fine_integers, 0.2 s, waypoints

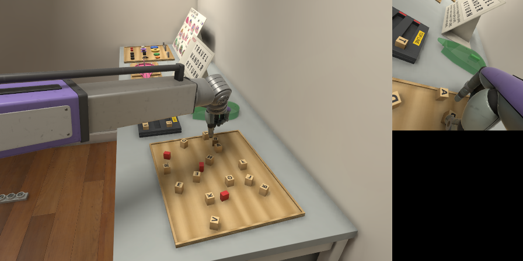R 821 161 883, -1 1 -100, 69 72 0, 11, tips 15 26 122, 15 69 123, 7 36 86, -8 31 78, -18 32 70. Base. Camera 329 -473 1385, 47 70 -53, 83 -55 1
82089,16058,88329,-11617,-29067,-32,1123,1505,2623,12158,1508,6916,12283,662,3577,8615,-839,3103,7778,-1848,3195,7000,0,0,0

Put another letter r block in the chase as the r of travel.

82763,14724,88188,-10234,-29663,-23,1117,1527,2661,12166,1502,6920,12282,660,3545,8555,-822,3086,7709,-1834,3212,7046,-1,1,0
